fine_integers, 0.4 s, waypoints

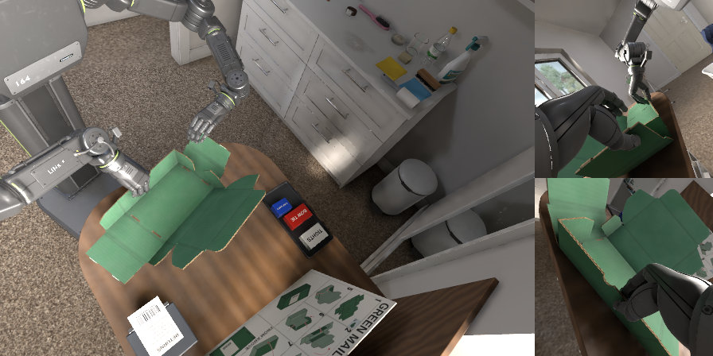R 419 -37 49, 2 1 -100, 97 23 2, 0, tips 14 31 103, 17 41 104, 3 39 103, -11 38 102, -23 40 92. L 451 167 124, 0 -56 -83, 1 83 -56, 43, tips 13 -11 105, 17 -67 105, 3 -67 105, -10 -67 102, -23 -69 92. Base. Camera 797 -266 888, -11 51 -86, 82 54 22
41922,-3677,4905,19491,24532,251,0,1441,3061,10286,1692,4106,10448,344,3884,10274,-1095,3813,10234,-2295,3959,9172,45089,16701,12410,131,30035,-9163,4330,1302,-1077,10463,1735,-6663,10513,330,-6672,10491,-1037,-6717,10230,-2267,-6867,9195,0,0,0

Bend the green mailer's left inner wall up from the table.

42015,-3703,4197,19530,24557,147,0,1650,5830,8834,1615,2541,9631,368,3398,10030,-1093,3805,10233,-2301,3953,9171,45182,11103,14518,134,30315,-8231,4055,1293,-1337,10410,1731,-6681,10514,333,-6689,10494,-1040,-6700,10227,-2261,-6853,9196,13,-23,5
